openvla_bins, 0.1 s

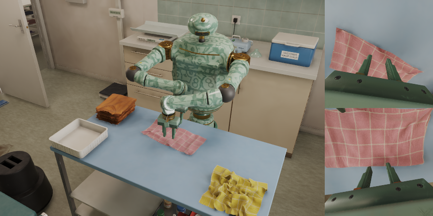R 84 75 1669, -4 89 45, -91 -22 36, 40. L 37 149 1545, 3 83 55, -93 -18 32, 40. Base. Camera 1001, -2 -85 -52

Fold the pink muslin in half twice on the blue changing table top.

133 137 132 127 137 134 93 124 134 136 128 136 133 93 128 128 128
